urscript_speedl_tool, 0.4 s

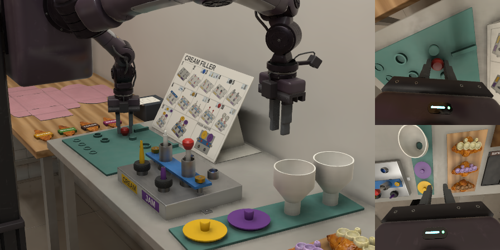R 209 467 1322, 0 100 0, 51 0 -86, 28. L -227 734 2056, 0 100 0, 99 0 11, 30. Base. Camera 1613, 0 33 94, 100 1 0

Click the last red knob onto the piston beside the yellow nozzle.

speedl(in_tool([0.000, 0.000, 0.000, 0.00, 0.00, 0.00]), a=5) # right
rq_move(191) # right
speedl(in_tool([-0.007, 0.002, -0.033, 0.00, 0.00, 0.00]), a=5) # left
rq_move(254) # left
set_base([0.000, 0.000, 0.000])
